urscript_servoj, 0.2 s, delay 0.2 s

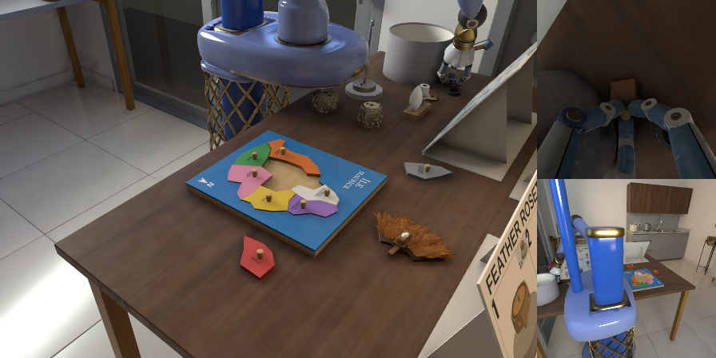R joints -26 59 22 99 14 19 93, 369 415 26, -15 38 -91, 33 -85 -41, 9, tips 0 -13 147, 10 6 146, -11 6 146. Torso joints 592. Base. Camera 758 -1016 602, -51 63 -58, 78 63 0
servoj([-0.4460, 1.0242, 0.3906, 1.7192, 0.2385, 0.3311, 1.6183])
rq_move(240)
set_thumb([0.000, -0.013, 0.147])
set_index([0.010, 0.006, 0.146])
set_middle([-0.011, 0.006, 0.146])
set_torso([0.592])
set_base([0.000, 0.000, 0.0000])

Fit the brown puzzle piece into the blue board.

servoj([-0.4454, 0.9262, 0.3915, 1.7553, 0.2550, 0.3850, 1.6402])
rq_move(255)
set_thumb([0.000, -0.001, 0.140])
set_index([-0.004, -0.002, 0.137])
set_middle([0.004, -0.003, 0.137])
set_base([0.000, 0.000, -0.0001])
